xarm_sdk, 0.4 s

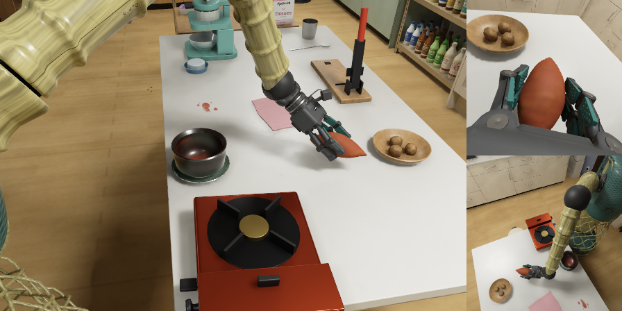R 847 -482 78, 15 -77 -62, -98 -20 1, 63. Camera -11 -744 707, 64 46 -62, 58 -82 0
arm.set_servo_cartesian([847.4, -482.3, 78.3, 179.5, -51.4, -78.4])
arm.set_gripper_position(478)

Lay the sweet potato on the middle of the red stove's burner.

arm.set_servo_cartesian([847.4, -482.4, 116.4, 179.6, -51.4, -78.4])
arm.set_gripper_position(341)
